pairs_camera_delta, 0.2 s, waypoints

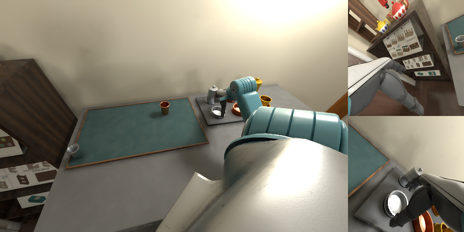R 236 -46 704, 5 68 73, -7 -73 68, 91, tips 15 -6 124, 21 100 125, 4 100 125. L -502 230 213, 0 71 71, 79 44 -44, 96, tips 15 12 123, 21 -106 124, 4 -106 125. Base. Head -52 45. Camera 1335, 0 -71 -71

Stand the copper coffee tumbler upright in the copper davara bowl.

R: position x=+0 y=-10 z=-10 rotation rx=-0.1 ry=+0.0 rz=+0.0 grip=+1 thumb thumb_x=+0 thumb_y=+0 thumb_z=+0 index index_x=+0 index_y=+0 index_z=+0 middle middle_x=+0 middle_y=+0 middle_z=+0 | base forward=+0 left=+0 turn_left=+0.0 | head pan=+0.8 tilt=-0.3
